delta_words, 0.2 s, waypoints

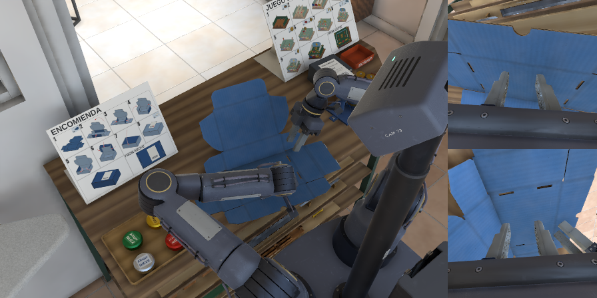R 182 1049 927, -35 91 -20, 33 -8 -94, 35. L 114 1111 800, -1 86 51, -95 16 -28, 38. Base. Camera 1150, -3 76 65, 100 3 0

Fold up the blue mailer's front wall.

R left 37 down 31 near 12 tipaway 1 ccw 1 close 16 L right 1 down 1 near 29 tipnear 5 ccw 1 tipright 4 close 12
